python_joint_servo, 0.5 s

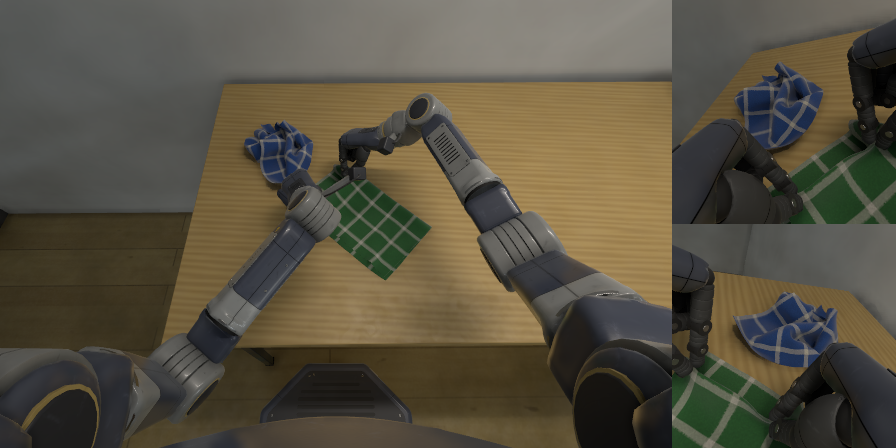R joints 10 50 -41 40 73 -64 -47, 599 -24 856, -20 25 -95, 58 81 9, 0, tips 12 38 125, 18 48 125, 6 45 63, -10 43 56, -22 42 51. L joints 0 15 -38 89 -29 -73 81, 523 49 857, 26 -19 -95, -82 -56 -11, 0, tips 16 -38 125, 17 -51 125, 6 -45 63, -10 -43 56, -22 -42 51. Torso joints 635. Base. Head 0 60. Camera 101 0 1479, 49 0 -87, 0 -100 0
right.servo_j([0.178, 0.881, -0.708, 0.706, 1.279, -1.122, -0.820])
right.gripper.move(0.000)
right.move_thumb(0.012, 0.038, 0.125)
right.move_index(0.018, 0.048, 0.125)
right.move_middle(0.006, 0.045, 0.063)
right.move_ring(-0.010, 0.043, 0.056)
right.move_little(-0.022, 0.042, 0.051)
left.servo_j([-0.009, 0.261, -0.659, 1.553, -0.503, -1.279, 1.410])
left.gripper.move(0.000)
left.move_thumb(0.016, -0.038, 0.125)
left.move_index(0.017, -0.051, 0.125)
left.move_middle(0.006, -0.045, 0.063)
left.move_ring(-0.010, -0.043, 0.056)
left.move_little(-0.022, -0.042, 0.051)
torso.move(0.635)
base.move(0.000, 0.000, 0.000)
head.move(0.000, 1.050)

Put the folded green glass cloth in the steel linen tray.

right.servo_j([0.124, 0.923, -0.705, 0.598, 1.283, -1.115, -0.830])
right.move_thumb(0.017, 0.062, 0.116)
right.move_index(0.020, 0.029, 0.116)
right.move_ring(-0.011, 0.043, 0.056)
left.servo_j([0.011, 0.264, -0.640, 1.526, -0.448, -1.246, 1.390])
left.move_thumb(0.021, -0.078, 0.102)
left.move_index(0.026, -0.013, 0.100)
left.move_ring(-0.010, -0.043, 0.055)
left.move_little(-0.021, -0.041, 0.051)
head.move(-0.001, 1.051)
